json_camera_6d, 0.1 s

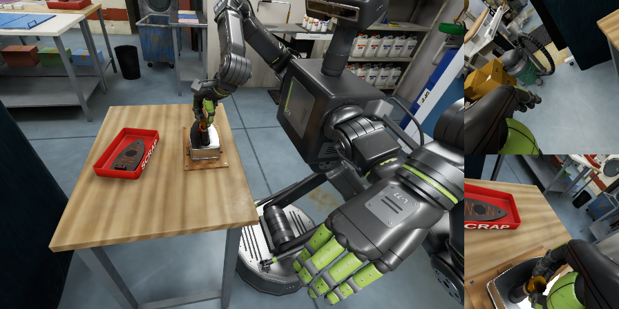R -87 -108 723, -7 76 65, -66 -52 54, 18, tips 15 31 124, 24 64 125, 6 64 125, -10 41 58, -21 41 52. L 144 141 323, -7 76 65, 89 -24 38, 96, tips 15 12 123, 21 -106 124, 4 -106 125, -13 -107 122, -28 -104 102. Base. Camera 1406, 6 -76 -65
{"right": {"position": [-0.087, -0.108, 0.723], "rotation": [-0.744, 0.396, -0.538, -0.665, -0.520, 0.536], "gripper": 0.018, "thumb": [0.015, 0.031, 0.124], "index": [0.024, 0.064, 0.125], "middle": [0.006, 0.064, 0.125], "ring": [-0.010, 0.041, 0.058], "little": [-0.021, 0.041, 0.052]}, "left": {"position": [0.144, 0.141, 0.323], "rotation": [-0.448, -0.607, 0.656, 0.891, -0.243, 0.384], "gripper": 0.096, "thumb": [0.015, 0.012, 0.123], "index": [0.021, -0.106, 0.124], "middle": [0.004, -0.106, 0.125], "ring": [-0.013, -0.107, 0.122], "little": [-0.028, -0.104, 0.102]}, "base": [0.000, 0.000, 0.000]}

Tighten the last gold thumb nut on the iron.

{"right": {"position": [-0.088, -0.108, 0.723], "rotation": [-0.973, 0.096, -0.209, -0.221, -0.643, 0.733], "gripper": 0.003, "thumb": [0.017, 0.046, 0.119], "index": [0.023, 0.057, 0.123], "middle": [0.006, 0.058, 0.122], "ring": [-0.010, 0.041, 0.057], "little": [-0.021, 0.041, 0.052]}, "left": {"position": [0.144, 0.141, 0.324], "rotation": [-0.448, -0.608, 0.656, 0.891, -0.243, 0.383], "gripper": 0.096, "thumb": [0.015, 0.012, 0.123], "index": [0.021, -0.106, 0.124], "middle": [0.004, -0.106, 0.125], "ring": [-0.013, -0.107, 0.122], "little": [-0.028, -0.104, 0.102]}, "base": [0.000, 0.000, 0.000]}
